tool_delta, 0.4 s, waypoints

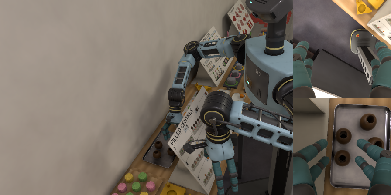R -38 892 911, -21 87 -45, -90 0 43, 49, tips 19 -33 131, 19 33 131, -19 33 131, -19 -33 131. L 92 599 460, 0 100 0, -9 0 100, 112, tips 19 66 131, 19 -66 131, -19 -66 131, -19 66 131. Base. Camera 1823, -11 56 82, 98 19 0

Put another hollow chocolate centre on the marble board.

R479500534i500500500m500500500r500500500 L500500500500500500500 B500500500
